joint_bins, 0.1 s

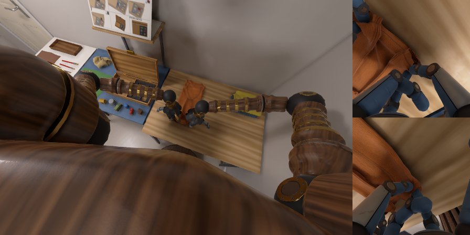R joints 28 69 -127 116 50 -64 -76, 414 2 56, 0 10 -99, -100 2 0, 2, tips 0 -8 177, 140 0 161, 0 13 180, 26 0 113. L joints 59 61 -128 122 46 -73 76, 417 145 57, -1 -9 -100, -100 2 0, 0, tips 0 7 176, -26 0 114, 0 -13 179, -140 0 160. Torso joints 494. Base. Head 18 69. Camera 90 19 932, 34 11 -93, 31 -95 0

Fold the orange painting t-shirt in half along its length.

128 130 130 129 130 127 127 0 128 128 128 128 128 128 128 128 128 128 128 128 127 129 130 128 130 127 128 0 128 128 128 128 128 128 128 128 128 128 128 128 128 128 128 128 128 128
